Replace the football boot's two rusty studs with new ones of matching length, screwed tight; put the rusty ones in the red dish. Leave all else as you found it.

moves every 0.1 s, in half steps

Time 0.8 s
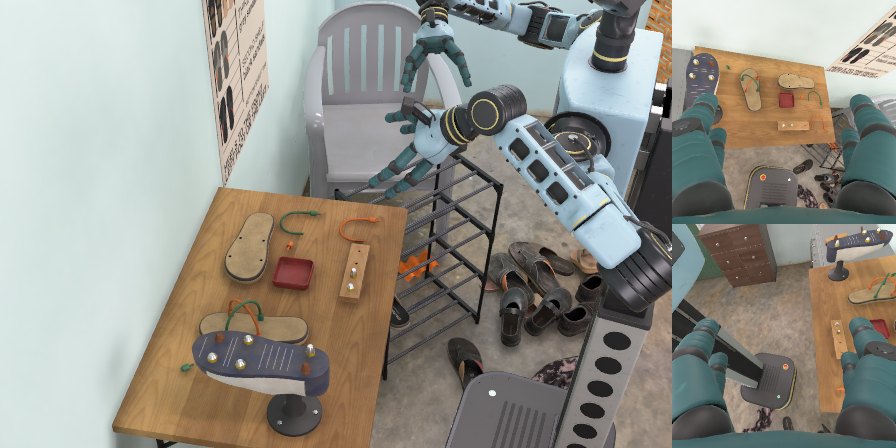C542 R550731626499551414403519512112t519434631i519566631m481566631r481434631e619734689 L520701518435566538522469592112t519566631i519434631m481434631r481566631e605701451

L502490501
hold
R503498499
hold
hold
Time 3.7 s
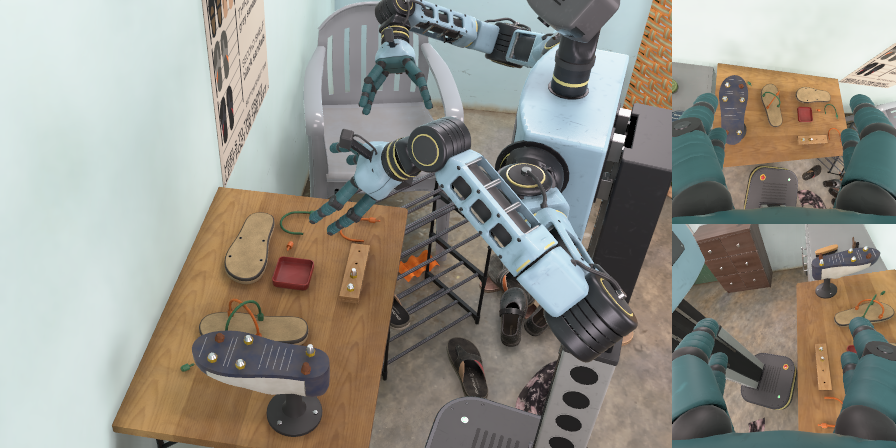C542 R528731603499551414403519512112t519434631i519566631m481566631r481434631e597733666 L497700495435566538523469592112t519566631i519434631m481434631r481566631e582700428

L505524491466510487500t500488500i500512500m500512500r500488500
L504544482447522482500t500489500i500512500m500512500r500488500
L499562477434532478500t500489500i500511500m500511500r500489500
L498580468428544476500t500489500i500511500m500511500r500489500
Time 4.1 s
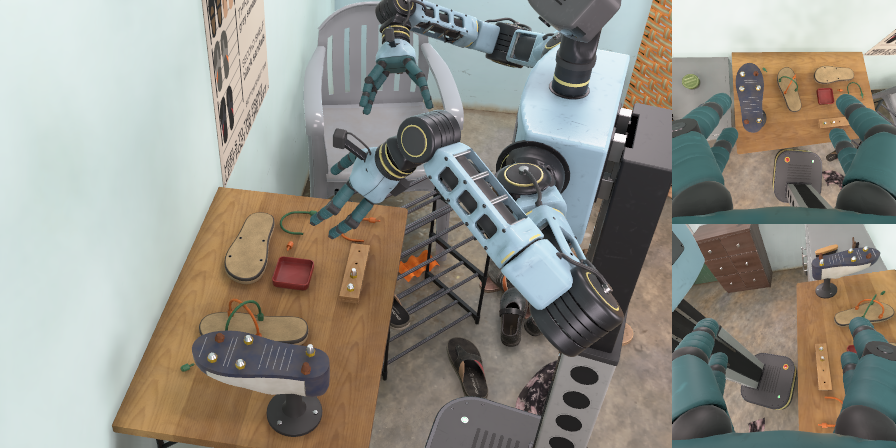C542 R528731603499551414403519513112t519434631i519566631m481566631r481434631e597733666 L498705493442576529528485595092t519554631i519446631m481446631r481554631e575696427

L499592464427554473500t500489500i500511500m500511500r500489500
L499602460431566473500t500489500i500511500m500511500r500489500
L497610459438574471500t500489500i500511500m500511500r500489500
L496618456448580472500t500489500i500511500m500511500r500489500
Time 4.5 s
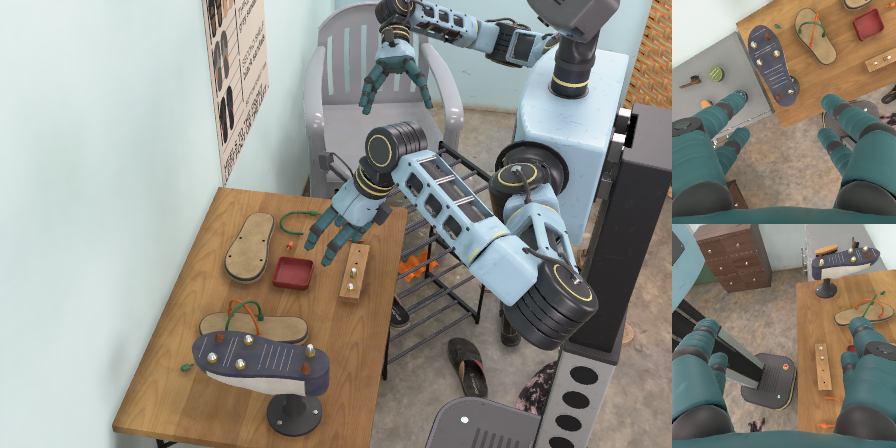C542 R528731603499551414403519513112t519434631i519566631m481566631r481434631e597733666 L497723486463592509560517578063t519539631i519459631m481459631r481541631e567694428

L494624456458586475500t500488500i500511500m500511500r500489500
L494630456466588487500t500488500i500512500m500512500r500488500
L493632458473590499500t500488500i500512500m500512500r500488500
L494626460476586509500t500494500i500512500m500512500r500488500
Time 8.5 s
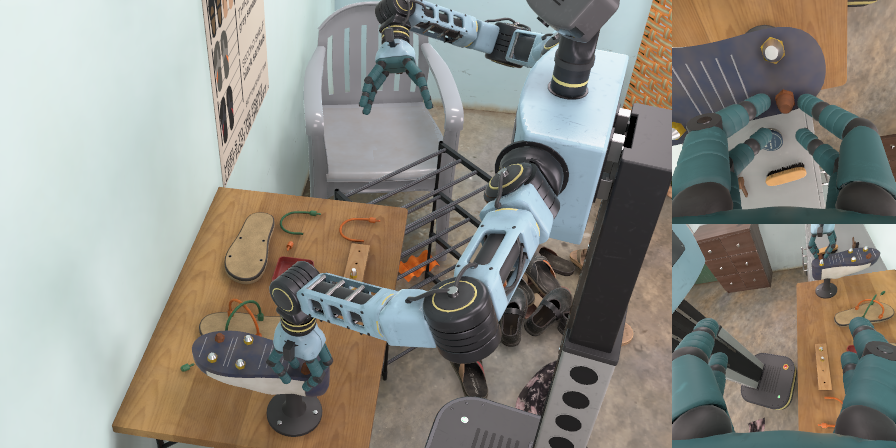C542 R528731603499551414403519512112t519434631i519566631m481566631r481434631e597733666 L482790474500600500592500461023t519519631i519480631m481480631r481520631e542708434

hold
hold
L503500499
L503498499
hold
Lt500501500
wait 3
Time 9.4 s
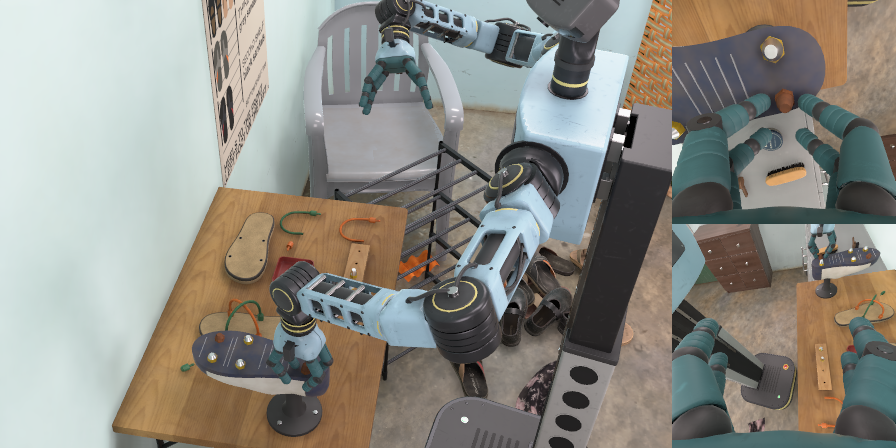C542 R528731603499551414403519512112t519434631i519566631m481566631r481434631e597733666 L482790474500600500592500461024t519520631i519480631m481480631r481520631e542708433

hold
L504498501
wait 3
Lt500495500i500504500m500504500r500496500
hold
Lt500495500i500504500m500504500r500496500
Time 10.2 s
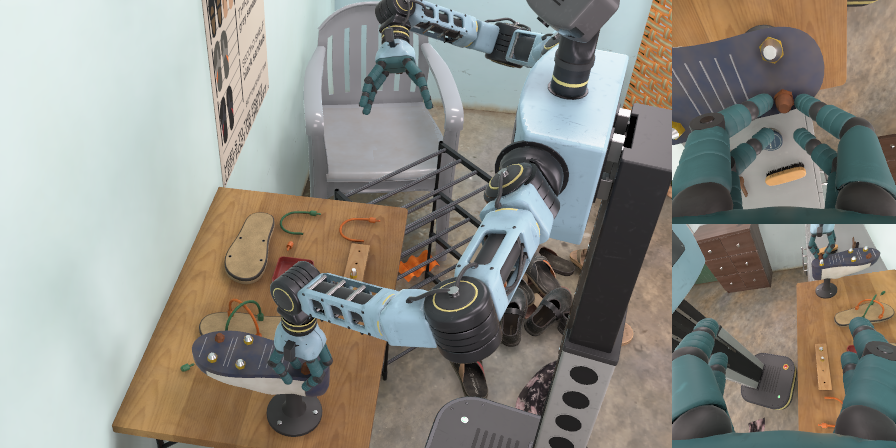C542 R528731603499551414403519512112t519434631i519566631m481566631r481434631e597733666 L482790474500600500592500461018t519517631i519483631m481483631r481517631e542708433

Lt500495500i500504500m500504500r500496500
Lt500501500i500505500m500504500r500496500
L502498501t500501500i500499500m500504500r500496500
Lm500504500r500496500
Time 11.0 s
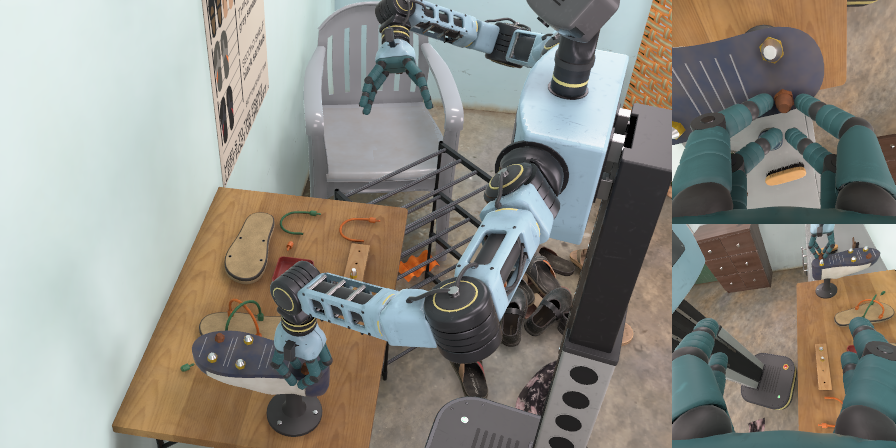C542 R528731603499551414403519512112t519434631i519566631m481566631r481434631e597733666 L482790474500600500592500461018t519517631i519483631m481491631r481509631e542708433

L502502501m500504500r500496500
L502504501t500493498i500510497m500508497r500492497
Lt500481492i500527487m500524485r500476485
L504504501500490500500t500471484i500540473m500536470r500464470
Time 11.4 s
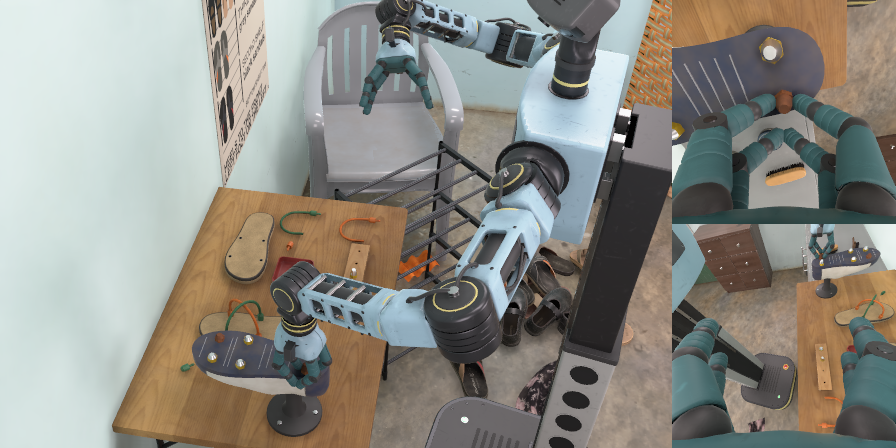C542 R528731603499551414403519512112t519434631i519566631m481566631r481434631e597733666 L482790474500600500592500461012t519514630i519486630m481495630r481505630e542708434

L506502500500472500500t500470482i500541469m500538466r500462466
L509502499500448500500i500541470m500538467r500462467
L513504498500426500500t500474485i500537473m500536469r500464469
L517504499498408499500t500478488i500532479m500532475r500468475
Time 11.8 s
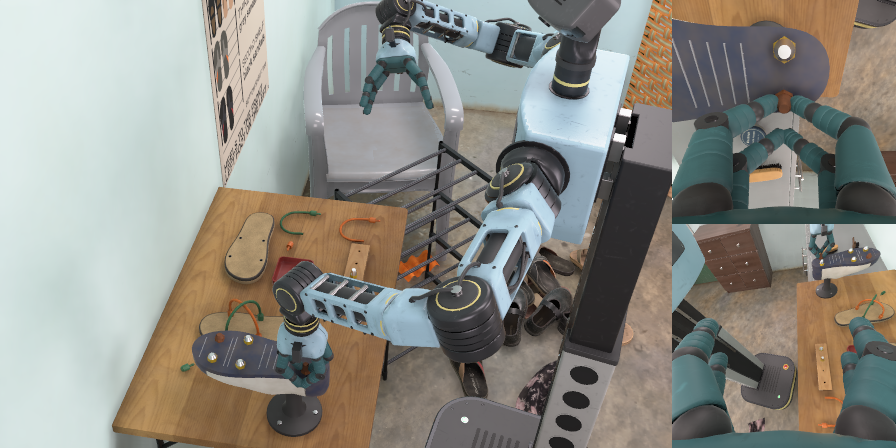C542 R528731603499551414403519512112t519434631i519566631m481566631r481434631e597733666 L484790474500600501599500489007t518512629i519488629m481495630r481505630e542708433

L519506500498394499500t501482491i500528484m500528480r500472480
L516506501498406499500t501486494i500523489m500523486r500477486
L512506502500436500500t501489496i500517493m500518490r500482490
Lt501493498i500511496m500512494r500488494
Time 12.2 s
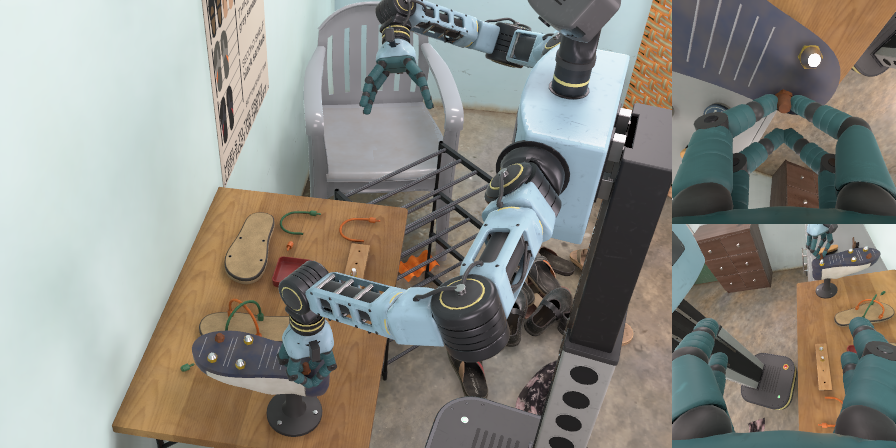C542 R528731603499551414403519512112t519434631i519566631m481566631r481434631e597733666 L486790474500600500594500534009t518512629i519488630m481495630r481505630e544706433

Lt501497500i500505499m500506497r500494497
Lt500498500
Lm500506497r500494497
L504506501498494499500
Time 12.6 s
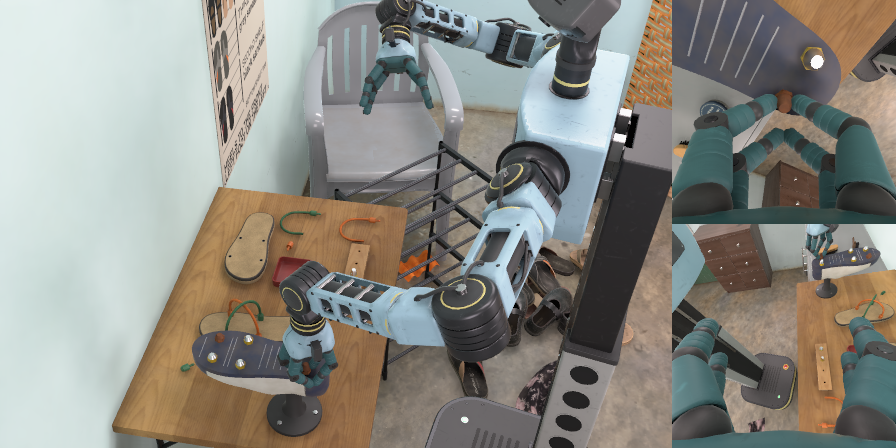C542 R528731603499551414403519512112t519434631i519566631m481566631r481434631e597733666 L486790474500600501593500537010t518513630i519487630m481494630r481506630e544706432

L509504503498458499500
L515500507498418499500
L517500512500386500500
L518502515501372498500
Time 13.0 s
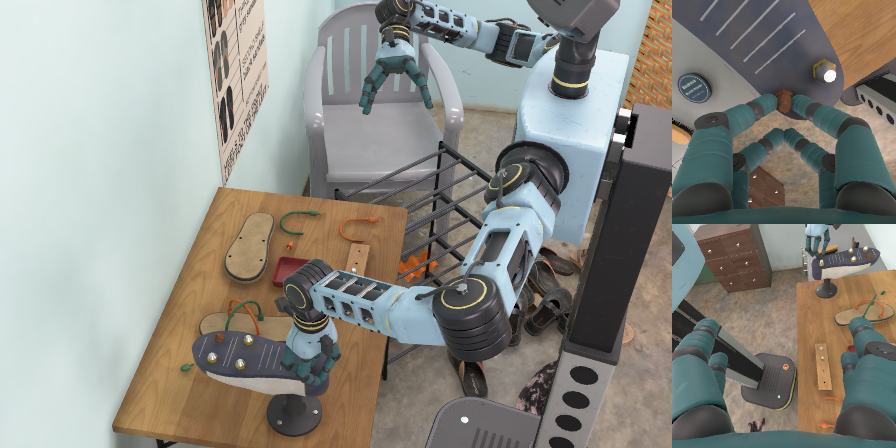C542 R528731603499551414403519512112t519434631i519566631m481566631r481434631e597733666 L487790475499600500569500573010t518513630i519487630m481494630r481506630e544706432

L515502518501366498500
L512502521501366498500
L508500521500364500500
L505500523500372500500
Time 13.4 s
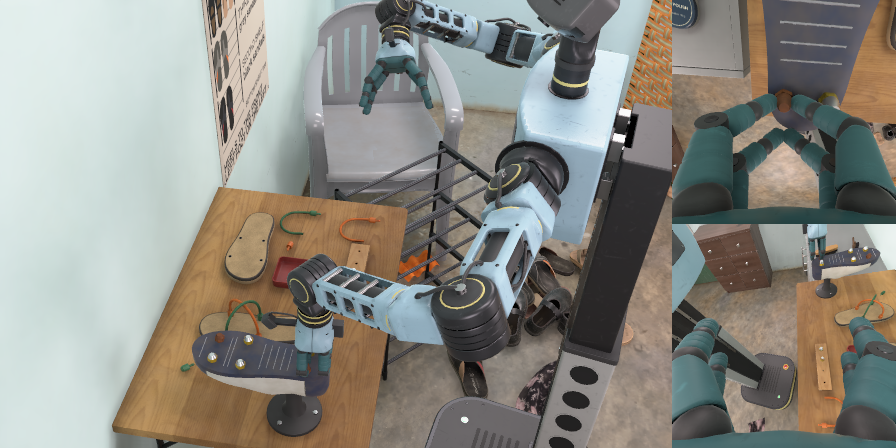C542 R528731603499551414403519512112t519434631i519566631m481566631r481434631e597733666 L489790478500600500511500599010t518513630i519487630m481494630r481506630e544706432

L503500516500406500500i499506498
L503500509501446498500i499506498
L503500505i499506498
Li499506498
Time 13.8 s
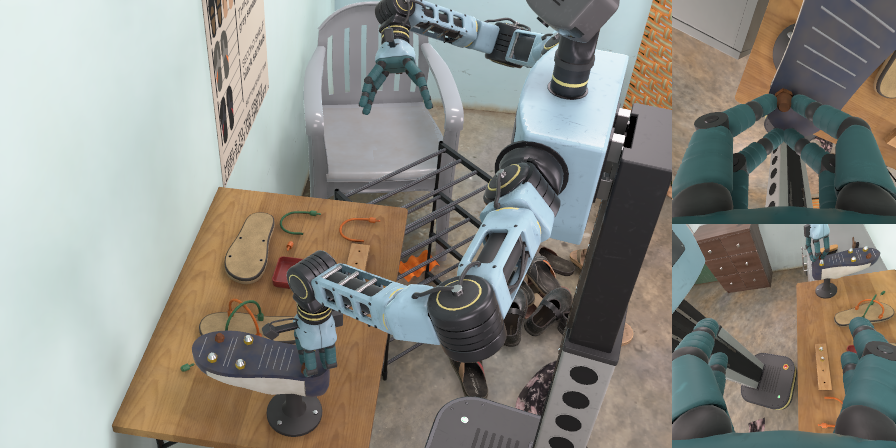C542 R528731603499551414403519512112t519434631i519566631m481566631r481434631e597733666 L488789480500600500470500596011t518513630i519487630m481494630r481506630e543707433

hold
hold
L504500501t500507500i500491500m500491500r500509500
Lt500511500i500491499m500488502r500512502
Lt500514500m500482505r500518505
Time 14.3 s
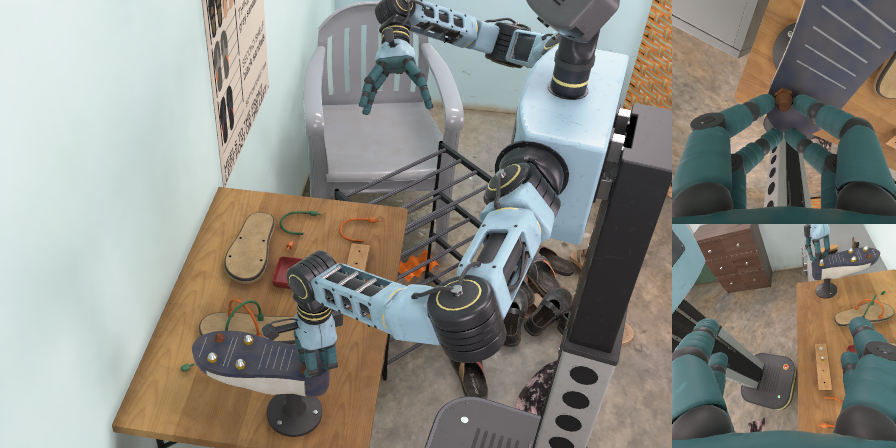C542 R528731603499551414403519512112t519434631i519566631m481566631r481434631e597733666 L489790480500600500469500595020t518518630i519482630m481489630r481511630e543707433

Lt500505500i500495500m500481504r500519504
Lt500498501i500500501m500481503r500519503
Lt500494500m500481501r500519501
Li500502501m500481500r500519500
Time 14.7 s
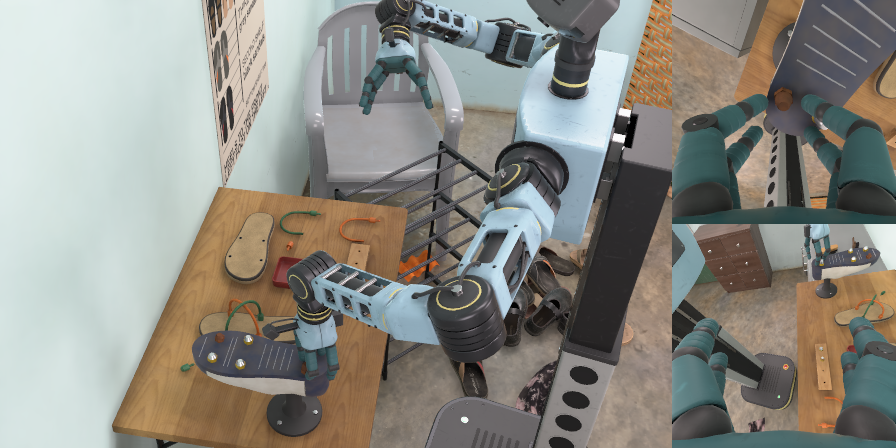C542 R528731603499551414403519512112t519434631i519566631m481566631r481434631e597733666 L489789480500600500469500595027t518522631i519479630m481468635r481531635e543707433

Lt500498500m500481499r500519499
Lm500481497r500519497
Lm500481496r500519496
Lm500481495r500519495
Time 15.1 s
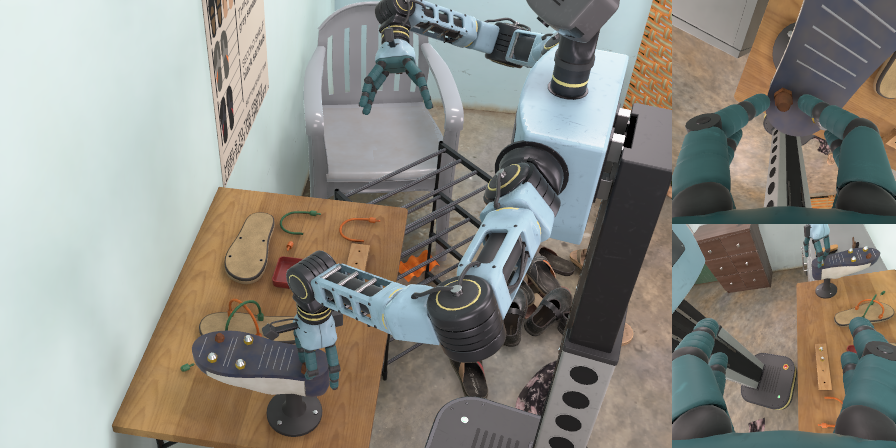C542 R528731603499551414403519512112t519434631i519566631m481566631r481434631e597733666 L489790480500600500469500595024t518520631i519480631m481447633r481552633e543707433

Lm500481494r500519494
Lm500482492r500518492
Lm500483491r500517492
L502486501m500491495r500509495
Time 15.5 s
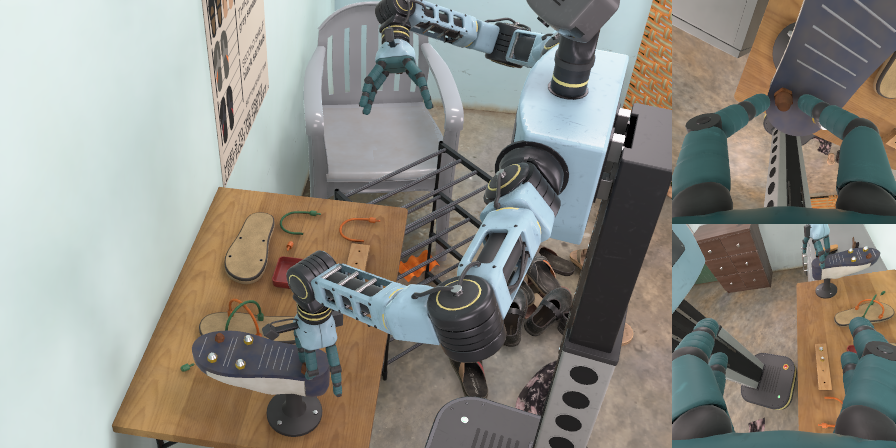C542 R528731603499551414403519512112t519434631i519566631m481566631r481434631e597733666 L489790480500600500469500595024t518520631i519480631m481426626r481573626e543707433

L502466501m500494497r500506497
L504460495499524502500r500503498
L506468489499568502500m500497499r500503499
L504484482500608500500m500497498
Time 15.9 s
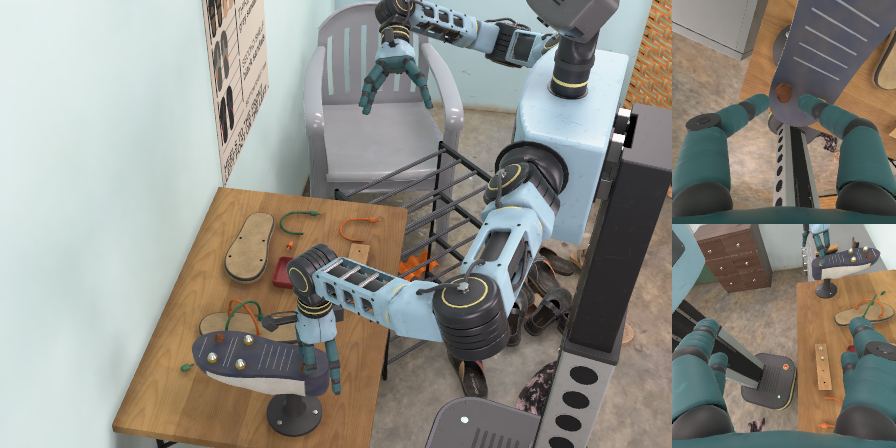C542 R528731603499551414403519512112t519434631i519566631m481566631r481434631e597733666 L489785479500600500481500598024t518520631i519480631m481420622r481579622e545705432

L501494479500632500500m500497498
L495498477500642500500m500497498r500502499
L492498480500644500500m500498499r500503499
L487498481500646500500
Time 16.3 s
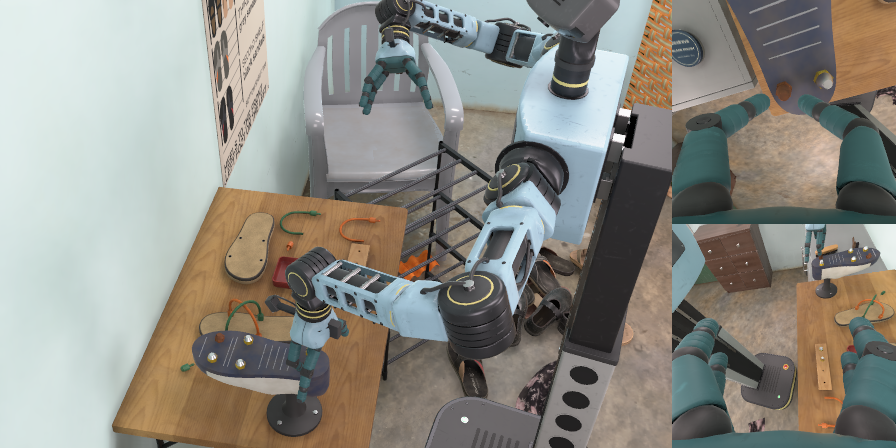C542 R528731603499551414403519512112t519434631i519566631m481566631r481434631e597733666 L488784476500600500554500584024t518520631i519480631m481417621r481582622e546704432

L484498484500646500500m500499500r500503499
L482504490500646500500m500499500r500503498
L481516494499646502500m500498499r500504497
L479524499499646502500m500498499r500504497
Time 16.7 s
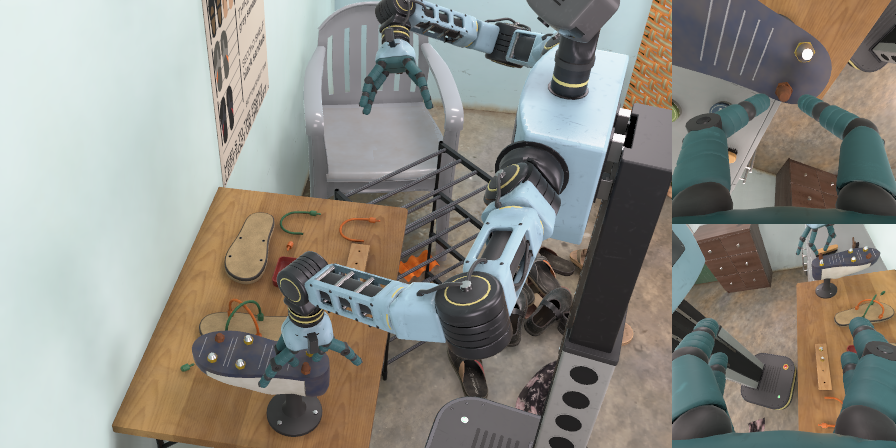C542 R528731603499551414403519513112t519434631i519566631m481566631r481434631e597733666 L485785474500600500598500519024t518520631i519480631m481415620r481585620e545705432

L478530503499646502500m500497498
L484526505500622500500
L492518504500580500500m500497498r500502499
hold
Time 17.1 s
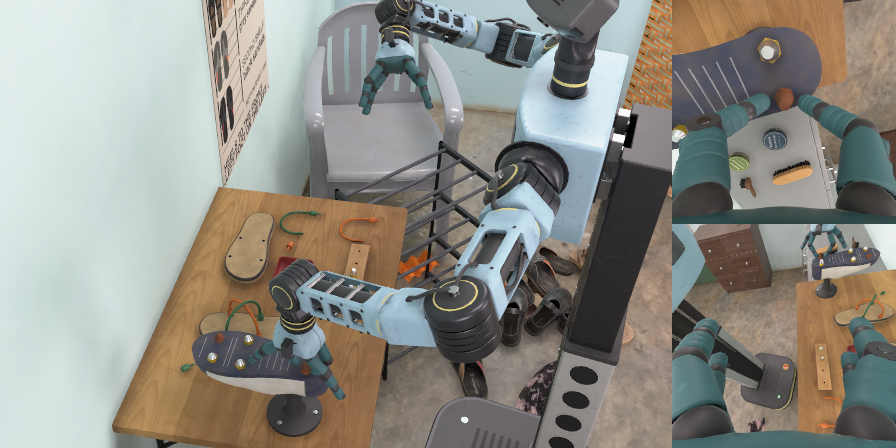C542 R528731603499551414403519513112t519434631i519566631m481566631r481434631e597733666 L482789474500600500587500452024t518520631i519480631m481413618r481588618e542708434

Lm500498499r500502499
L502498501m500498498r500503498
Lm500498498
Lm500497498
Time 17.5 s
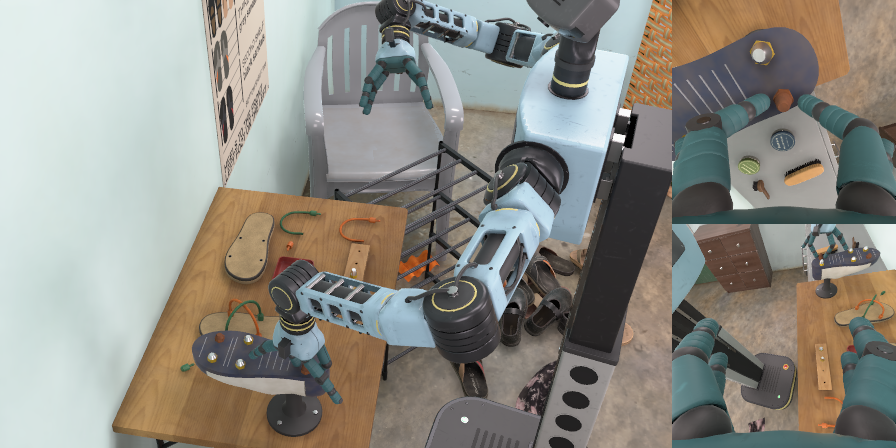C542 R528731603499551414403519512112t519434631i519566631m481566631r481434631e597733666 L482790474500600500584500446024t518520631i519480631m481411617r481591616e541708434

Lm500499499
Lm500499499r500501499
Lt500492500i500505500
hold
Lt500492500i500505500
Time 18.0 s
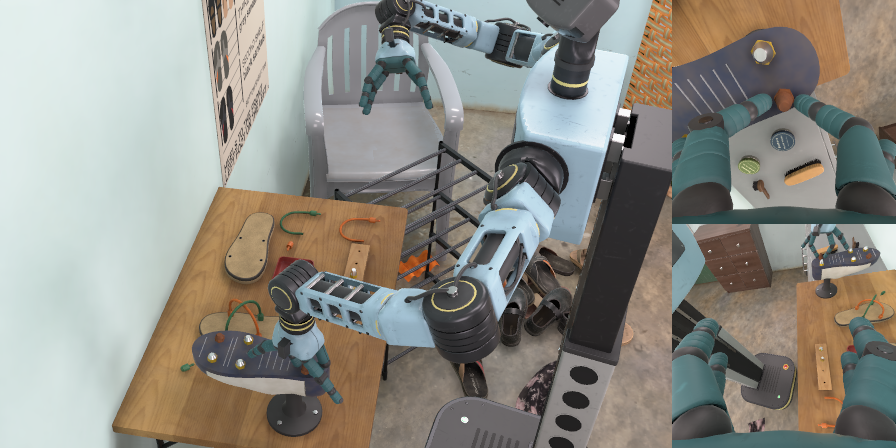C542 R528731603499551414403519512112t519434631i519566631m481566631r481434631e597733666 L482790474500600500584500446016t518515631i519483631m481409615r481593615e541708434

Lt501491499i500505499r500499500
Lt501491499i500505499
Lt501490499i500505500
Lt501489497
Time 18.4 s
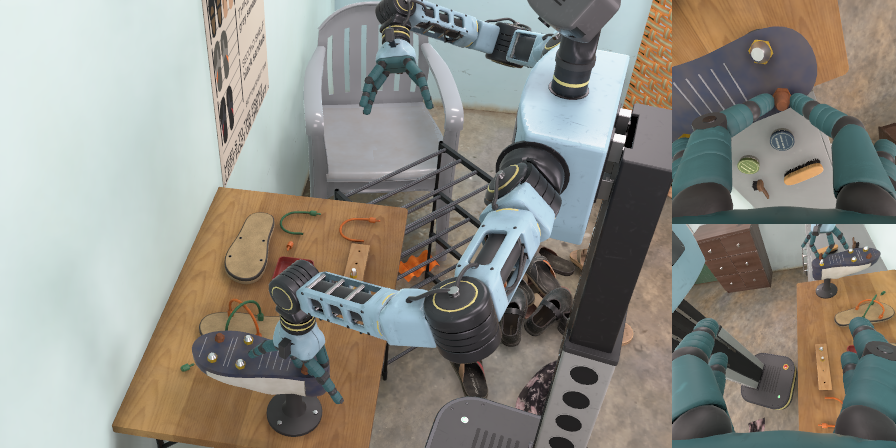C542 R528731603499551414403519512112t519434631i519566631m481566631r481434631e597733666 L482789474500600500584500446012t519512632i519484631m481409615r481592615e542708434

Lt501486494r500500501
Lt500484493
Lt500485493r500501500
hold
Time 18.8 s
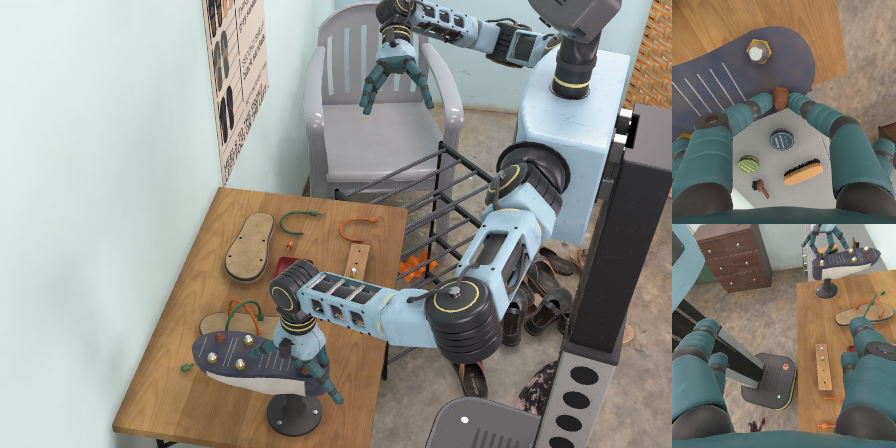C542 R528731602499551414403519512112t519434631i519566631m481566631r481434631e597733666 L482789474500600500584500446010t519509632i519483632m481409615r481592616e542708434

hold
L506502502499450502500
L513502500499400502500
L521502501499360502500
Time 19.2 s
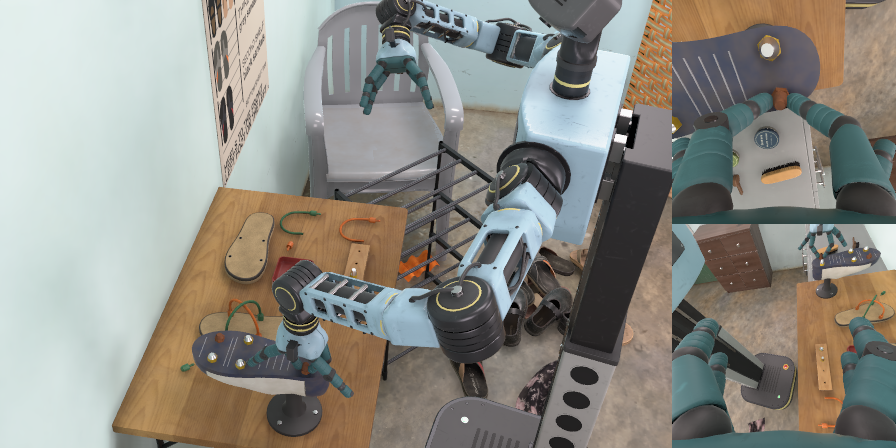C542 R528731602499551414403519512112t519434631i519566631m481566631r481434631e597733666 L484789473500600500596500473010t519509632i519483633m481409615r481592615e542707433

L522502503500344500500
L523502508500340500500
L520502511500338500500
L516502514500338500500
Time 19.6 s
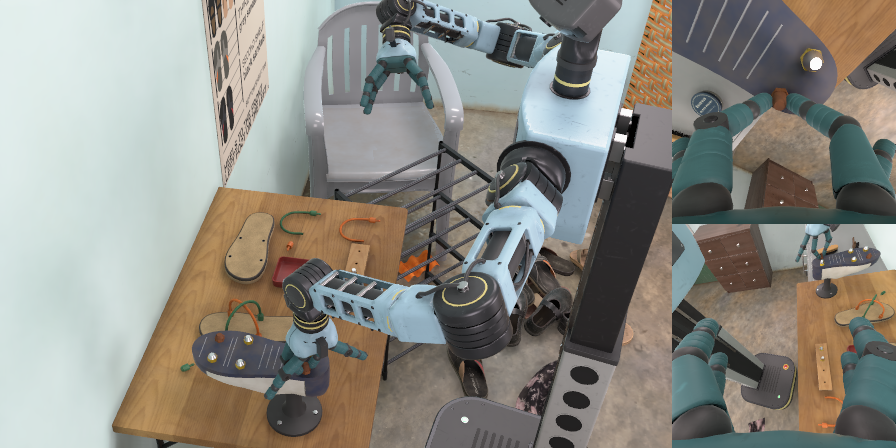C542 R528731603499551414403519512112t519434631i519566631m481566631r481434631e597733666 L488789475500600500582500557010t519508631i519483633m481409615r481592615e544705432

L513502517500338500500
L510502520500338500500
L506502521500338500500
L499502521500338500500
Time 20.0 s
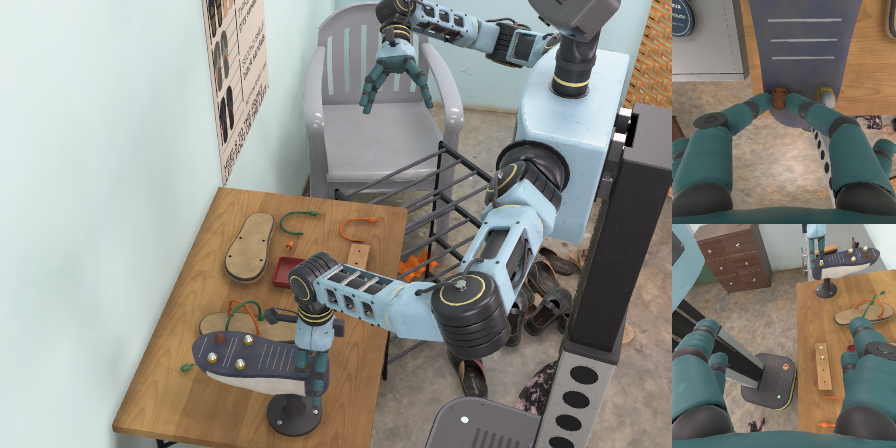C542 R528731603499551414403519513112t519434631i519566631m481566631r481434631e597733666 L489789479500600500508500600010t519508631i519482633m481409615r481592615e544705433

L496504520500338500500
L492504516500338500500
L489504513500338500500
L486504510500336500500
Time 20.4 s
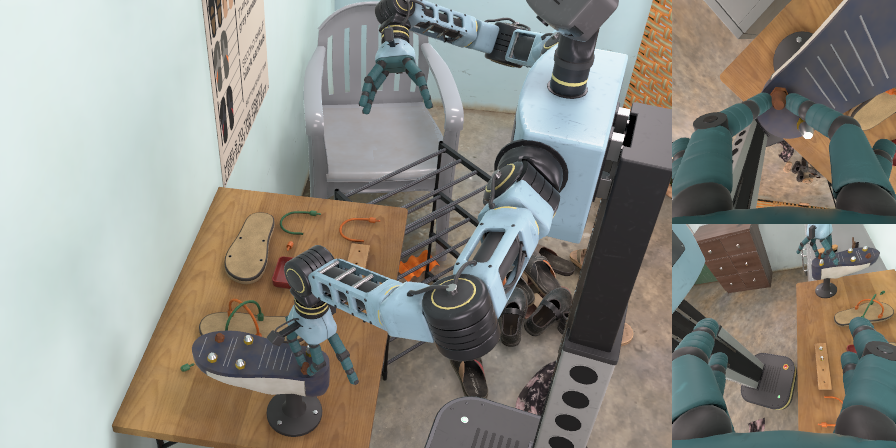C542 R528731603499551414403519513112t519434631i519566631m481566631r481434631e597733666 L487789482500600500427500569010t519508631i519482633m481409615r481592615e541708434

L483504507500336500500
L482502503502338501500
L482502496502338501500
L484504492503338499500
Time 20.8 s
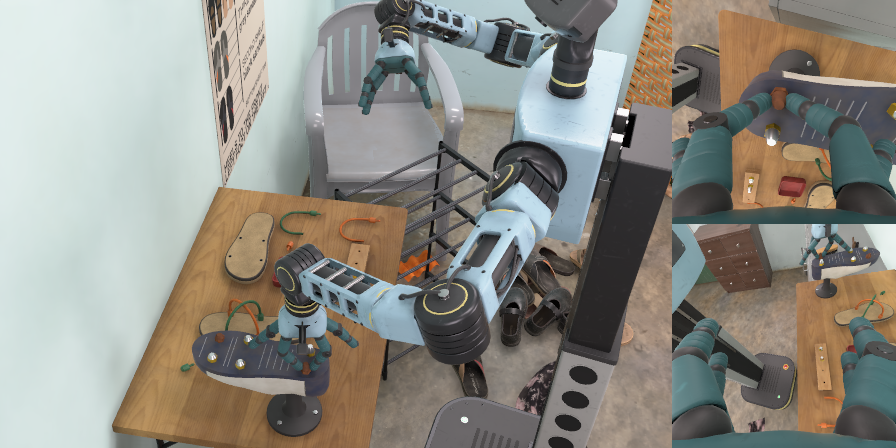C542 R527731603499551414403519512112t519434631i519566631m481566631r481434631e597733666 L482789483499600500401499486010t519508631i519482633m481409615r481592615e539711435

L487504489501338498500
L490504486501338498500
L493504483500338500500
L497504482500338500500
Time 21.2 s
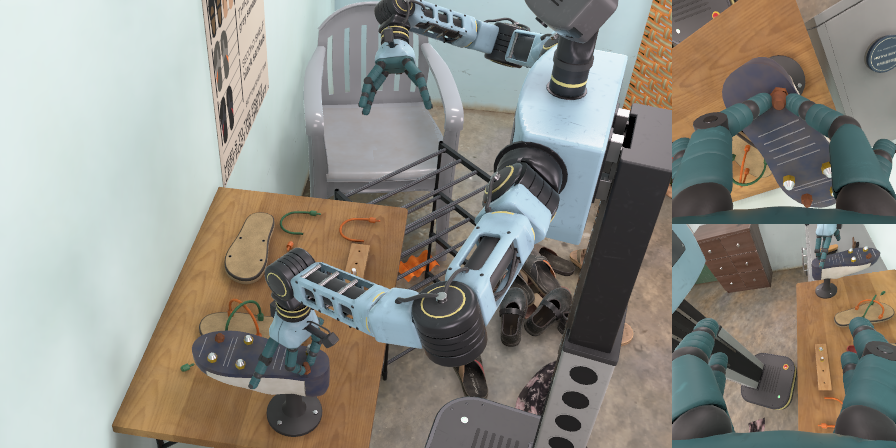C542 R527731602499551414403519512112t519434631i519566631m481566631r481434631e597733666 L480789480500600500439500421010t519508631i519482633m481409615r481592615e538712435

L503504480500338500500
L506504481502338501500
L510504482502346501500t500496497r500503497
L509504491500386500500t500493496
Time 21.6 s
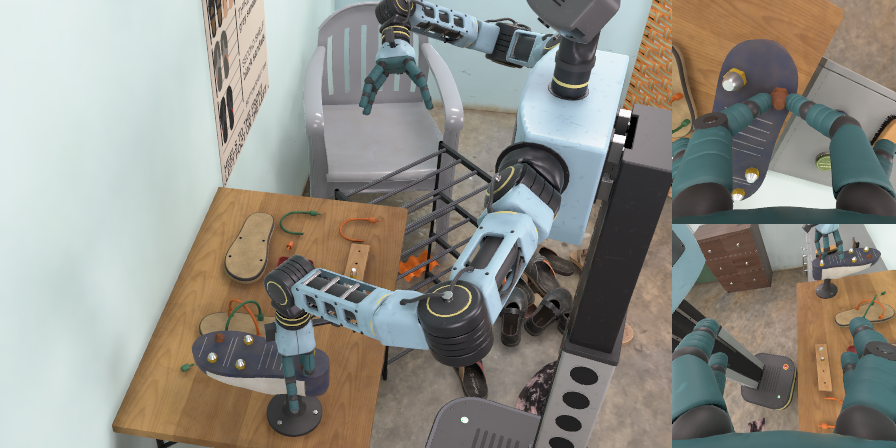C542 R528731602499551414403519512112t519434631i519566631m481566631r481434631e597733666 L480789476500600500523500403010t519508631i519482633m481409615r481592615e540711435

L507504498500434500500t500491495
Lt500487494
Lt500486494
hold
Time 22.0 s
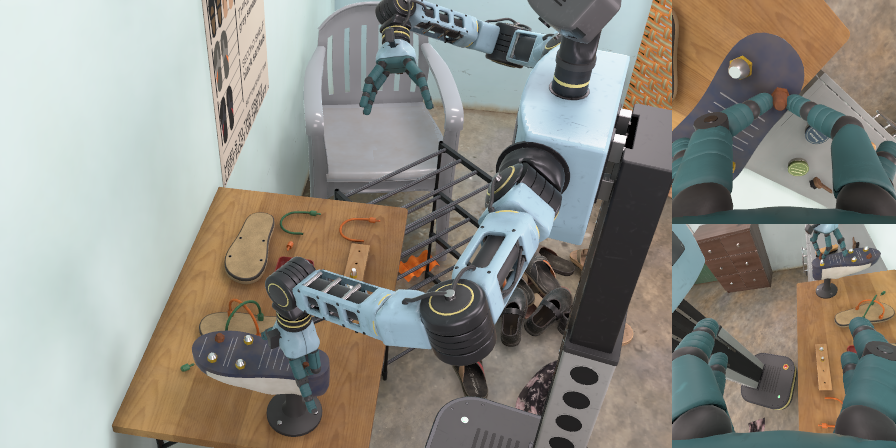C542 R528731602499551414403519512112t519434631i519566631m481566631r481434631e597733666 L480789475500600500549500413010t518508630i519483633m481409615r481595613e540710434

hold
Lt500506499i500498500
Lt500505498i500497500
Lt500505498i500496500
Lt501506498i500497500
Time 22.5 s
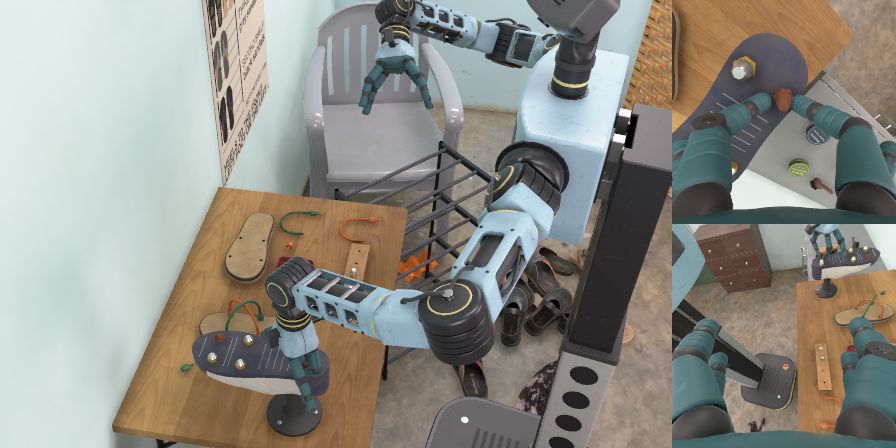C542 R528731603499551414403519513112t519434631i519566631m481566631r481434631e597733666 L480790476500600500549500413018t518514629i519480633m481409615r481595613e540710435

Lt501508500i500501500
Lt501512501
L503498499t500506503
Lt500500502i500501499
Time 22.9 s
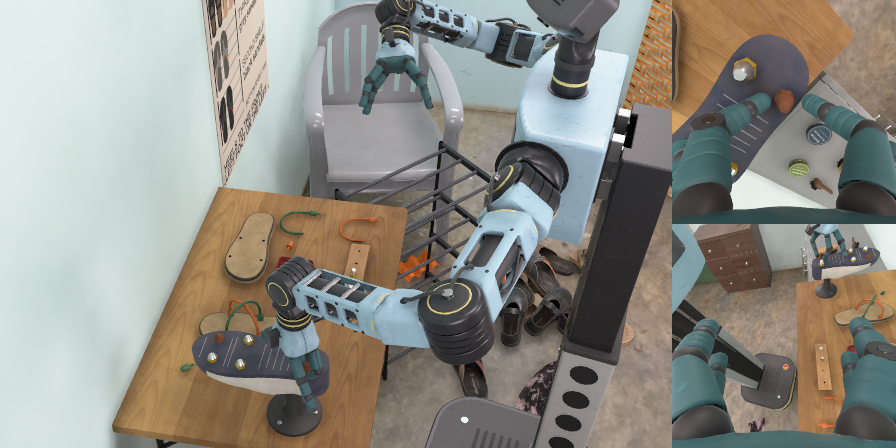C542 R528731603499551414403519513112t519434631i519566631m481566631r481434631e597733666 L480790476500600500549500413028t519524630i519481633m481409615r481595613e540710435

Lt500496501i500500499
hold
Lt500498500
hold
hold
